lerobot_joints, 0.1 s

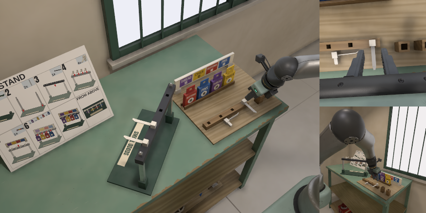R joints 87 61 83 130 90 -50 -131, 473 -159 103, 39 -1 -92, -3 -100 0, 32. Torso joints 488. Camera 25 591 980, 53 -37 -76, -58 -82 0
{"j1.pos": 86.7, "j2.pos": 61.3, "j3.pos": 83.2, "j4.pos": 129.8, "j5.pos": 90.4, "j6.pos": -50.5, "j7.pos": -131.2, "grip.pos": 29, "t1.pos": 487.7}

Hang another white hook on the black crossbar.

{"j1.pos": 86.3, "j2.pos": 61.2, "j3.pos": 83.0, "j4.pos": 129.7, "j5.pos": 90.2, "j6.pos": -50.6, "j7.pos": -130.8, "grip.pos": 29, "t1.pos": 487.7}
